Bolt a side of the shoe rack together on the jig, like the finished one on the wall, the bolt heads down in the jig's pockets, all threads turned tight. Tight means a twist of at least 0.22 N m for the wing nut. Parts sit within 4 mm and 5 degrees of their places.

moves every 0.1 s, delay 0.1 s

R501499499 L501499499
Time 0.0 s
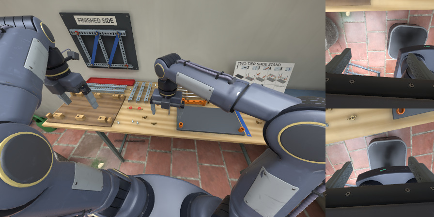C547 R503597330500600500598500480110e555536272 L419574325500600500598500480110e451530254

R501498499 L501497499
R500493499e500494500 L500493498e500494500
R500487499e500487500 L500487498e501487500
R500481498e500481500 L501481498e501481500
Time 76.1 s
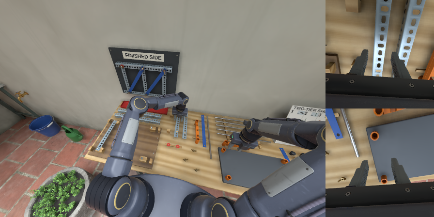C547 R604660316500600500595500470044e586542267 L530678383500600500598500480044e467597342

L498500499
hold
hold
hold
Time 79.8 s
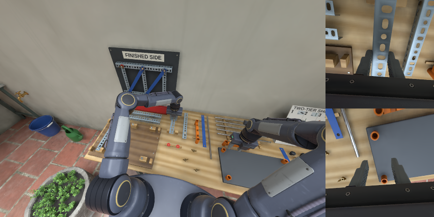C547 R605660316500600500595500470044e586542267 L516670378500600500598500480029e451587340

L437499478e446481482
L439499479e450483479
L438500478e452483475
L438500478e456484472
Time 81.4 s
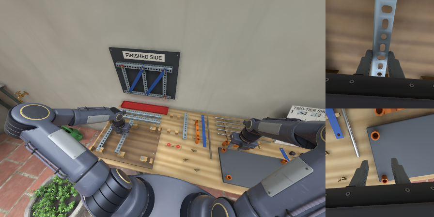C547 R605660316500600500595500470044e587542267 L430677349500600500598500480029e395568300

hold
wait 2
L501499500
hold
L501499499
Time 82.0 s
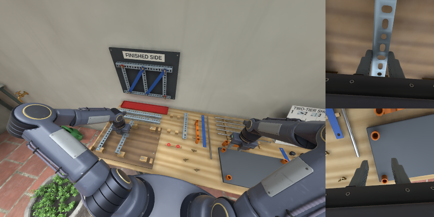C547 R605660316500600500595500470044e587542267 L430678349500600500598500480029e395569301

hold
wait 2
L500503499500501500500
L500507499
L501508499
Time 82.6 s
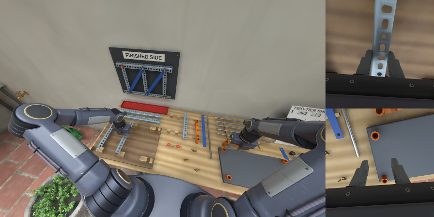C547 R605660316500600500595500470044e587542267 L430679349500600499598500479029e395569302

L501507499
L500506498
L499504499
L500504499
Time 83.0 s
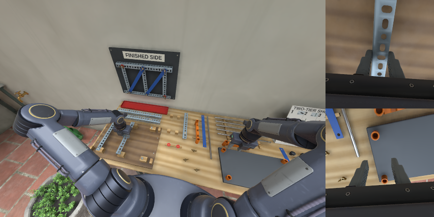C547 R605660316500600500595500470044e587542267 L430683349500600500598500479029e394571303

L500505499
L500506499
L500506499
L500506499e498507503
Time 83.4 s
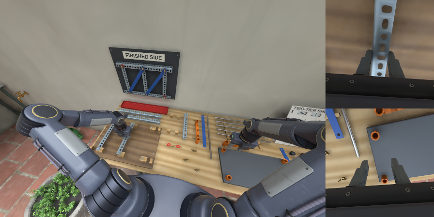C547 R605660316500600500595500470044e587542267 L430685349500600500598500479029e394573305

L500505499e498507503
L500503499e499504502
Le500501501
hold
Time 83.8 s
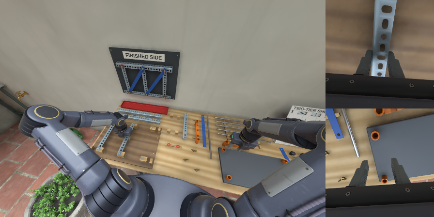C547 R605660316500600500595500470044e587542267 L430687349500600500598500479029e393575306

hold
L500500499501500500514
hold
hold
L501500499500500500500
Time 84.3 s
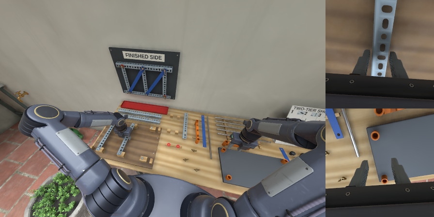C547 R605660316500600500595500470044e587542267 L430687349500600500598500479037e393575306

hold
hold
L500490499
L500475500
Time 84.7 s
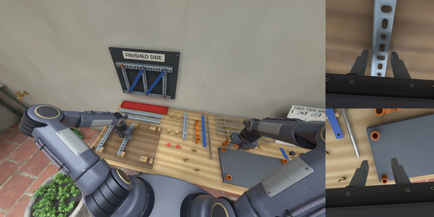C547 R605660316500600500595500470044e587542267 L430688349500600500598500479043e394575306

L508464502
L524460505e512481496
L542467509e516490510
L555482513e521502527
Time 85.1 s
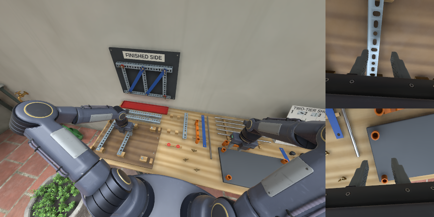C547 R605660316500600500595500470044e587542267 L437673351500600500598500479043e397567302

L560495516e525511537
L563499517e530515541
L564499516e534516540
L562499515e537516537
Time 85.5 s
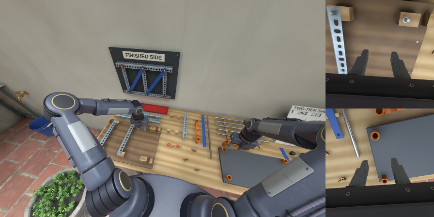C547 R605660316500600500595500470044e587542267 L463670357500600500598500479043e407570316

L562499515e541516534
L562499516e544517531
L562500516e547517527
L562500516e550518524
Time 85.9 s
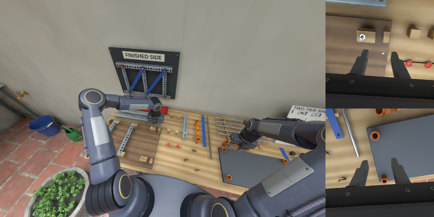C547 R605660316500600500595500470044e587542267 L490670365500600500598500479043e425577331

L561499516e551518519
L562499516e553520515
L562499515e556521511
L562499515e559521506
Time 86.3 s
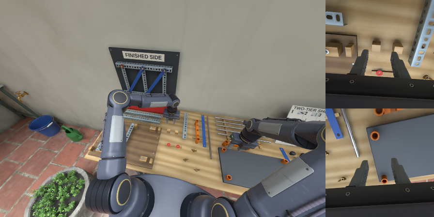C547 R605660316500600500595500470044e586542267 L517670372499600500598501479043e447584339

L559502515e560523501
L557508515e562530497
L544516512
L524525506
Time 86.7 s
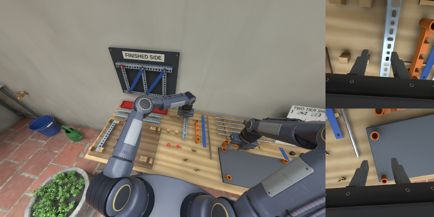C547 R605660316500600500595500470044e586542267 L542673378499600499598501479043e473595340

L507523503
hold
L499501500
hold
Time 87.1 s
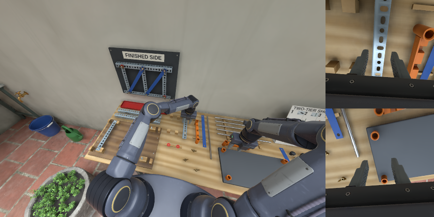C547 R604660316500600500595500470044e586542267 L546680379500600500598500479043e481603339

hold
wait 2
L497499499
hold
hold
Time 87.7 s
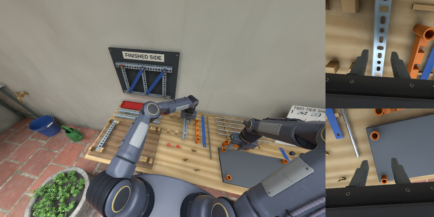C547 R605660316500600500595500470044e586542267 L546680379500600500598500479043e481602339

hold
L499507500
L499516499
L498520499
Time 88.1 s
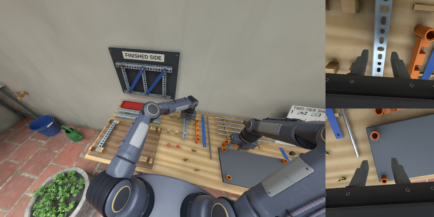C547 R605660316500600500595500470044e586542267 L546682379500600500598500479043e481603339

L499518499
L499514499
L499510499
L498504500
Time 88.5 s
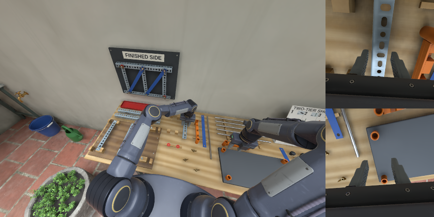C547 R604660316500600500595500470044e586542267 L546690379500600500598500479043e482607339

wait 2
L499499499500500500460
L499499499500500500460
L499500499500500499460
hold
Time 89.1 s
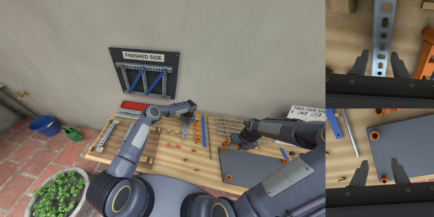C547 R605660316500600500595500470044e586542267 L545691379500600500598500479043e482608339

hold
L499499499500500500470
hold
hold
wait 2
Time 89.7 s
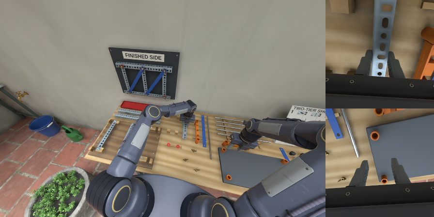C547 R605660316500600500595500470044e586542267 L545691379500600500598500479029e482608339

hold
L499483499
L498467498
L490453495e483472502
L478451489e470466503
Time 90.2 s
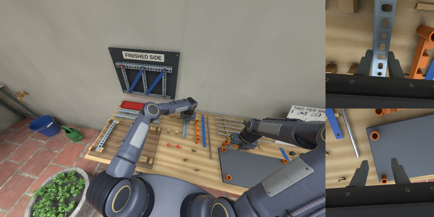C547 R604660316500600500595500470044e586542267 L545682379500600500598500479029e481604339

L460463481e452462503
L446481472e441466501
L439494468e439472497
L438498467e441475492
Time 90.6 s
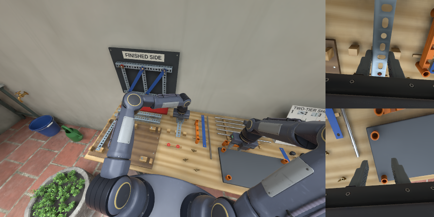C547 R604660316500600500595500470044e586542267 L527669370501600501598500479029e462588340

L438499467e444477487
L438499467e446478482
L437500467e449479478
L437500468e451479473
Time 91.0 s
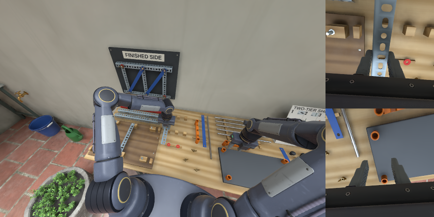C547 R605660316500600500595500470044e586542267 L501669357501600501598500479029e437577335

L438500468e454479469
L440501468e458480466
L451507473e469488473
L464515480e480497484
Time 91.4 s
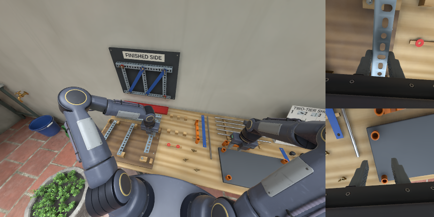C547 R605660316500600500595500470044e587542267 L479670345501600500598499479029e417568321

L480519489e489506497
L494518496
L500512499
hold
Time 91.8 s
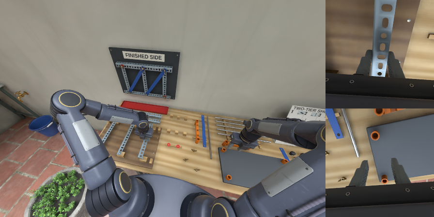C547 R605660316500600500595500470044e587542267 L469678340500600500598500479029e412569319

hold
hold
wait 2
L501499500
hold
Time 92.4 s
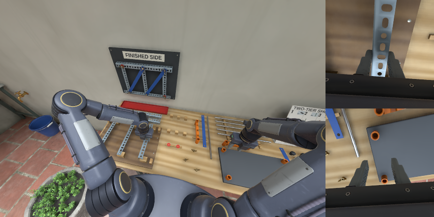C547 R605660316500600500595500470044e587542267 L469678340500600500598500479029e412570319

hold
hold
L499504499
L499508499
L500509499
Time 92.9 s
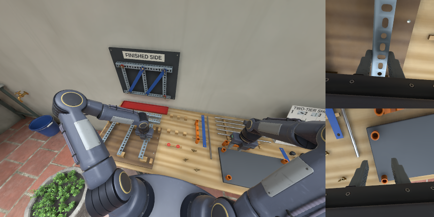C547 R605660316500600500595500470044e587542267 L469679340500600500598500479029e412570320

L500507499
L500505500
L500505500
L500505499
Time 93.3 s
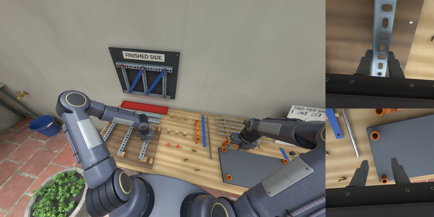C547 R605660316500600500595500470044e587542267 L469682340500600500598500479029e413573322

L500506498
L500506499
L500506499
L500505499
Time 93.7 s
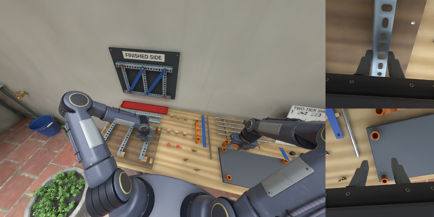C547 R605660316500600500595500470044e587542267 L469685340500600500598500479029e413574323

L500505499
L500503499
hold
hold
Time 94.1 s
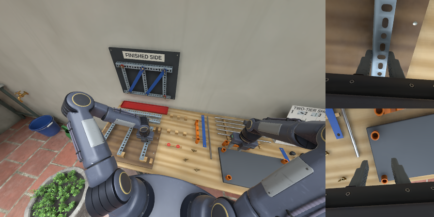C547 R605660316500600500595500470044e587542267 L469688340500600500598500479029e414576325

L499500499500500500514
hold
hold
hold
hold
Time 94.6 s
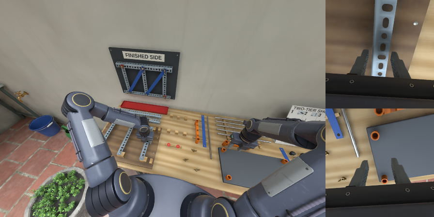C547 R605660316500600500595500470044e587542267 L469688340500600500598500479043e414576325

hold
L500492499
L500478499
L497466505501505500500e492481482
L490460516501515500500e487483478
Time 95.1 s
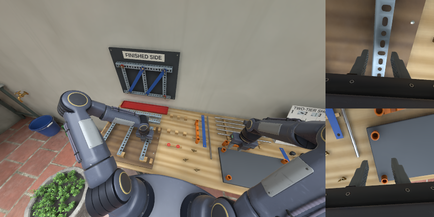C547 R605660316500600500595500470044e587542267 L469682340500600500598500479043e413573322

L482466529500525500500e484493483
L475481541499531500500e484507493
L470493549500534500500e485519502
L468498551500535500500e487525507
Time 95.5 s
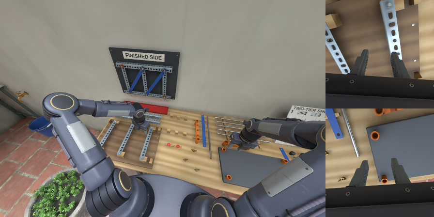C547 R605660316500600500595500470044e587542267 L461670355501600500583500444043e407570316

L468499551500535501500e490527510
L468500551501535501500
L469500551501536500500
L469500551501536500500
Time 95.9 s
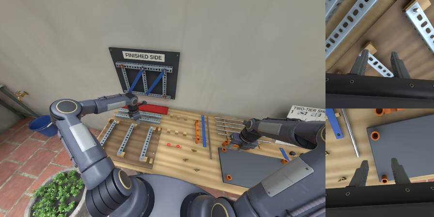C547 R605660316500600500595500470044e587542267 L447670377500600500544500410043e402581319

L470504548501535501500
L472510546501535501500
L480517535501530501500e510533517
L490524518501520501500
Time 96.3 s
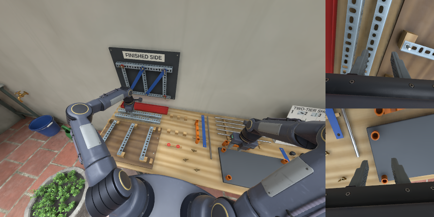C547 R605660316500600500595500470044e587542267 L435673397500600499495499400043e405593326

L497521505501511501500
L500510500501505500500
hold
hold
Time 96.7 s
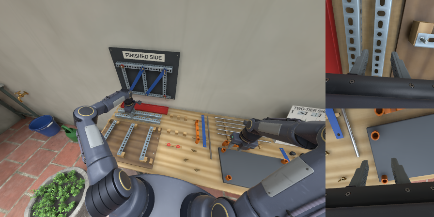C547 R605660316500600500595500470044e587542267 L433680400500600500480500402043e406601329

hold
hold
hold
L501498499
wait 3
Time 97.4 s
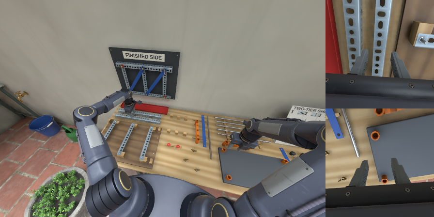C547 R605660316500600500595500470044e587542267 L434680400500600500480500402043e406601329

L500508499
L500516499
L500519499
L500518499
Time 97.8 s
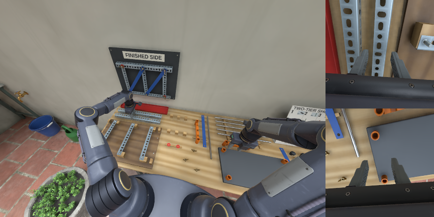C547 R605660316500600500595500470044e587542267 L434684400500600500480500402043e407602330

L500514499
L500510499
hold
L500501499
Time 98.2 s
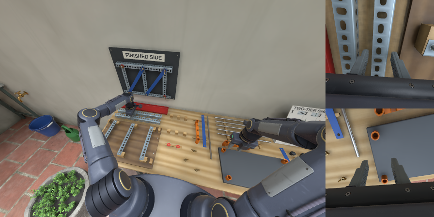C547 R605660316500600500595500470044e587542267 L434690400500600500480500402043e407606331

hold
L500499499500500501460
L500500499500500501460
L500500499500500500460
hold
